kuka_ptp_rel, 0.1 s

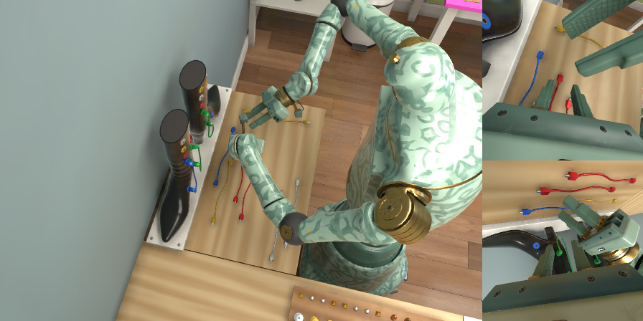R joints 89 52 -118 124 13 -47 -69, 490 -131 145, 68 45 -57, -45 88 16, 34. L joints 49 4 -54 75 80 -84 -14, 489 -92 66, 3 -57 -82, -100 -6 0, 34. Torso joints 340. Base. Camera 348 730 1459, 9 -47 -88, -97 -22 2

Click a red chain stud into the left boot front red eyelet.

R: PTP_REL {A1 0.39, A2 0.62, A3 -0.97, A4 0.01, A5 -1.63, A6 1.19, A7 -2.29}
L: PTP_REL {A1 0.15, A2 -1.16, A3 0.00, A4 -2.39, A5 -0.13, A6 0.99, A7 -2.00}
